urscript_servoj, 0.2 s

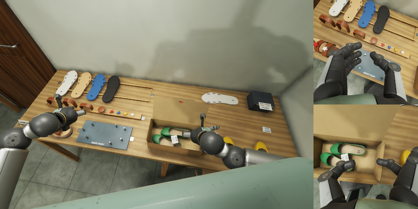R joints -6 57 -52 133 23 -74 145, 380 -251 950, 51 -12 -85, -16 -99 5, 47, tips 0 -33 129, 23 103 129, 0 32 131, -23 102 129. L joints -4 34 -1 118 -47 -57 158, 552 303 1019, 67 -2 -75, -2 -100 1, 20, tips 0 20 145, 23 -18 147, 0 -18 147, -23 -18 147. Torso joints 916. Base. Head -10 56. Camera 124 -13 1631, 55 -10 -83, -17 -99 0
servoj([-0.1090, 0.9892, -0.9024, 2.3147, 0.4076, -1.2922, 2.5245]) # right
rq_move(160) # right
set_thumb([0.000, -0.033, 0.129]) # right
set_index([0.023, 0.103, 0.129]) # right
set_middle([0.000, 0.032, 0.131]) # right
set_ring([-0.023, 0.102, 0.129]) # right
servoj([-0.0691, 0.5974, -0.0125, 2.0602, -0.8201, -0.9949, 2.7566]) # left
rq_move(215) # left
set_thumb([0.000, 0.020, 0.145]) # left
set_index([0.023, -0.018, 0.147]) # left
set_middle([0.000, -0.018, 0.147]) # left
set_ring([-0.023, -0.018, 0.147]) # left
set_torso([0.916])
set_base([0.000, 0.000, 0.0000])
set_head([-0.1730, 0.9759])

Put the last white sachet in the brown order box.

servoj([-0.2665, 1.1046, -0.7548, 2.3328, 0.3873, -1.2077, 2.6532]) # right
servoj([-0.0668, 0.5969, -0.0137, 2.0578, -0.8200, -0.9956, 2.7562]) # left
set_thumb([0.000, 0.020, 0.144]) # left
set_base([0.000, 0.000, -0.0001])
